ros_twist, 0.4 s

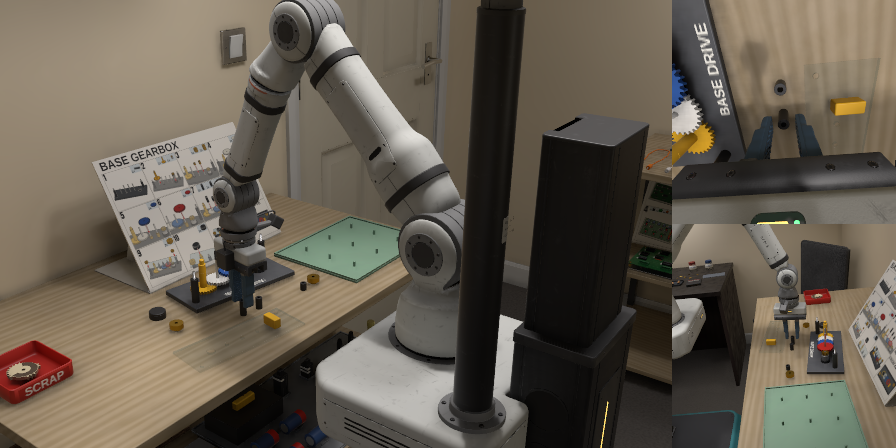R 528 -28 798, -1 0 -100, -99 15 1, 27. Base. Camera -466 941 1511, 57 -73 -37, -79 -61 0

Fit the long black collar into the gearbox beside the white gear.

twist: {linear: {x: 0.000, y: -0.002, z: -0.018}, angular: {x: 0.00, y: 0.00, z: 0.00}}
gripper: {position: 0.027}
cmd_vel: {linear: {x: 0.000, y: 0.000}, angular: {z: 0.000}}
